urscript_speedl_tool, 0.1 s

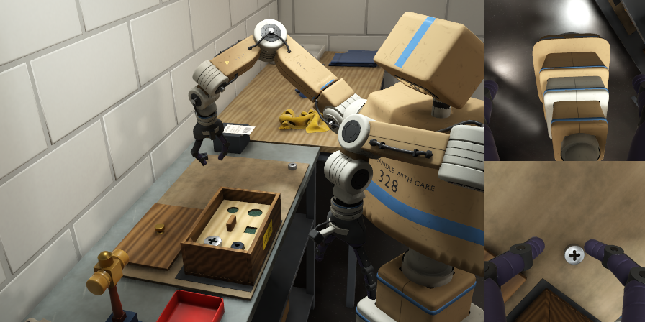R -134 673 1352, 0 97 23, 92 -9 38, 38, tips 0 -27 146, 0 27 146. L 169 668 786, 0 100 0, -56 0 83, 126, tips 0 75 146, 0 -74 147. Camera 815, -3 45 89, 100 6 0

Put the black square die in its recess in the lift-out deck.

speedl(in_tool([0.222, 0.033, 0.078, -0.04, 0.30, 0.21]), a=5) # right
rq_move(178) # right
set_thumb([0.000, 0.000, 0.000]) # right
set_index([0.000, 0.000, 0.000]) # right
speedl(in_tool([0.000, 0.000, 0.000, 0.00, 0.00, 0.00]), a=5) # left
rq_move(0) # left
set_thumb([0.000, 0.000, 0.000]) # left
set_index([0.000, 0.000, 0.000]) # left
